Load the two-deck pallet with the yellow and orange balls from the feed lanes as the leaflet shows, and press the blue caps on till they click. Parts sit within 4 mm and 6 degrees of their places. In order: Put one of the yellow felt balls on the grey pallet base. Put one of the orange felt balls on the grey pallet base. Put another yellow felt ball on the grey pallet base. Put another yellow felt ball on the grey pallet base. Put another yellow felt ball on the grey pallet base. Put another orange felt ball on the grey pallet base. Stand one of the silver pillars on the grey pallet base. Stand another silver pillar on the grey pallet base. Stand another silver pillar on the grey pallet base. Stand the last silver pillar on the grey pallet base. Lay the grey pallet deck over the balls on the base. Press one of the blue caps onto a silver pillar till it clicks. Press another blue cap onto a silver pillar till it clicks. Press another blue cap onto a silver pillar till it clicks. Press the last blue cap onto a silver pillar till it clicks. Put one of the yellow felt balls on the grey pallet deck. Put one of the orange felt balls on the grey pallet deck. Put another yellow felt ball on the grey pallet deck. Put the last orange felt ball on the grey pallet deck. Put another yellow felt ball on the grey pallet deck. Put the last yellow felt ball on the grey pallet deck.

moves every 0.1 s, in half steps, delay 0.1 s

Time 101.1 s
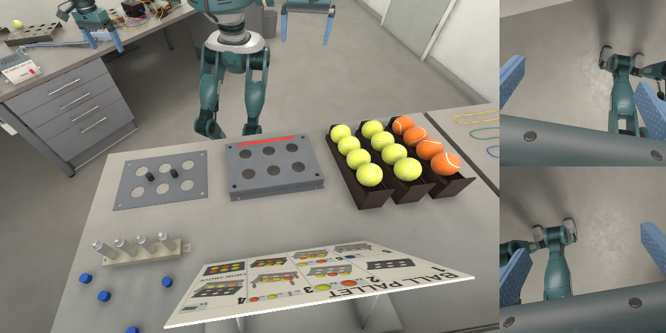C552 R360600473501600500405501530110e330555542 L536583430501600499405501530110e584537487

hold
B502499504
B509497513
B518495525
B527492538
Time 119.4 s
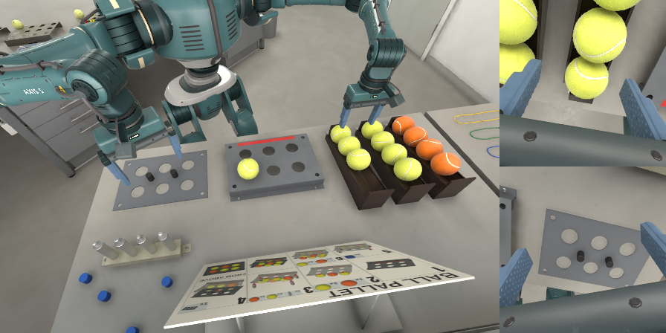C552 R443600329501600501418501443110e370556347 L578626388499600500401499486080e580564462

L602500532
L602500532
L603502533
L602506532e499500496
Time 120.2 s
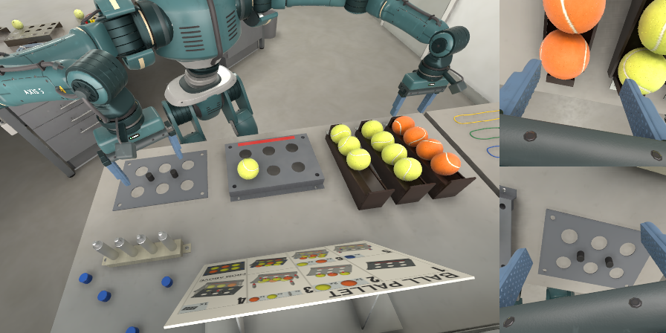C552 R443600329501600501418501443110e370556347 L621630402500600501401500486080e581566464

L510520500
L502508499
hold
hold
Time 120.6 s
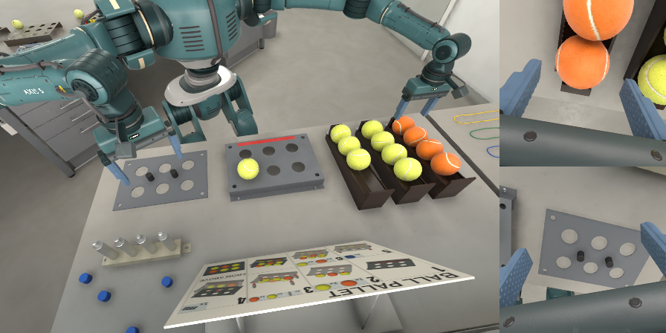C552 R443600329501600501418501443110e370556347 L624634403500600501401500486080e580568462

L500512500
L500528500
L500548500498500501500
L499558503
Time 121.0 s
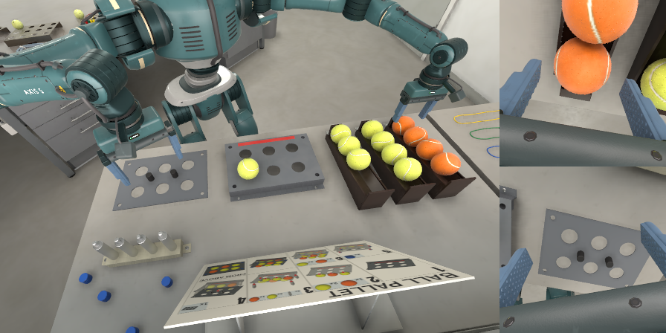C552 R443600329501600501418501443110e370556347 L624638403500600500401500486080e580570462

L499548503
L500530500499500498500
L499514498
hold
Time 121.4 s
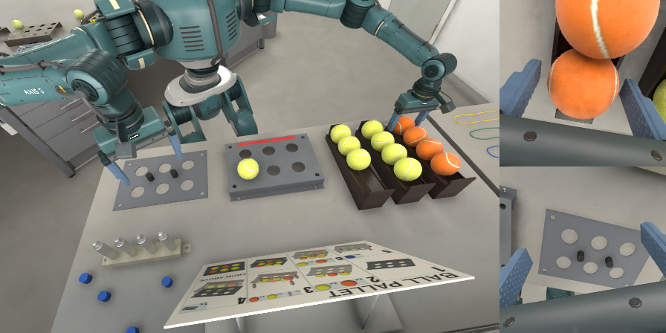C552 R443600329501600501418501443110e370556347 L624647403500600500401500487080e579575461

hold
L500500500500500500475
hold
hold
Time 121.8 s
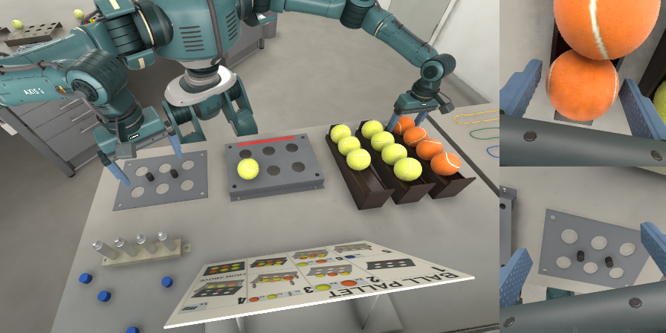C552 R443600329501600501418501443110e370556347 L624647403500600500401500487074e579575461

hold
L500500500
hold
L500498500
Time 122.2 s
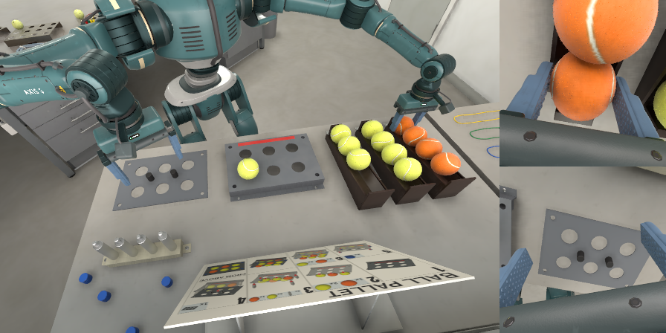C552 R443600329501600501418501443110e370556347 L624648403500600500401500487058e579575461

L500486500
L502468499
L500440500e507468510
L494418499500502500500e507454517
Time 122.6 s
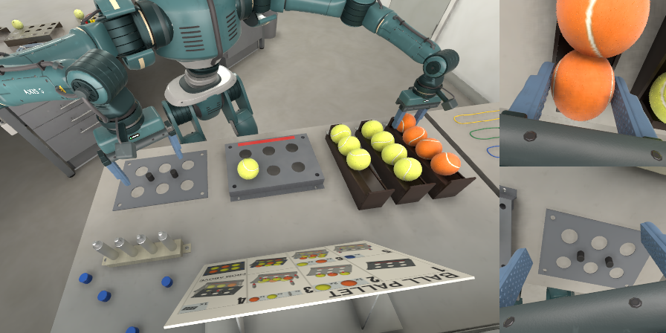C552 R443600329501600501418501443110e370556347 L624643403500600500401500487056e580573462

L473412492500504500500e508458522
L446424481500508500500
L423446473500514500500
L408470469501516502500
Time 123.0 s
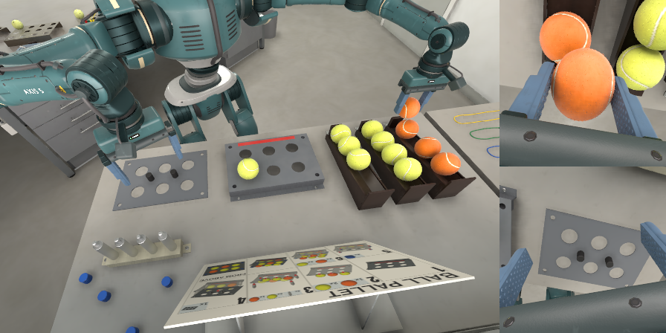C552 R443600329500600501418501443110e370556347 L616625400501600499400501491056e581565467

L397486464501518502500
L397496464501518502500e499494488
L397500464500518500500e495494482
L396502462500518500500e495496472
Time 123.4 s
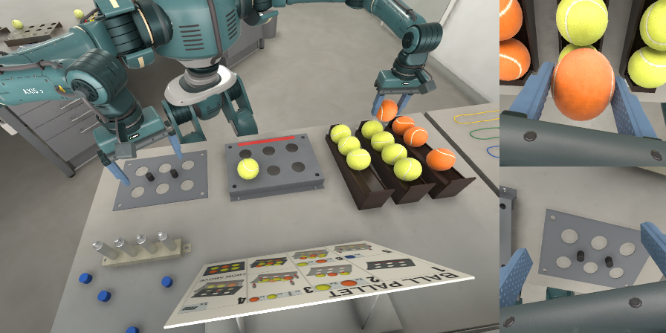C552 R443600329501600501418501443110e370555347 L594622393501600500400501505056e581563467

L397500464501518502500e493498466
L397498464501520502500e492500460
L397500464500520500500e488500455
L400502464498518501500e486498451
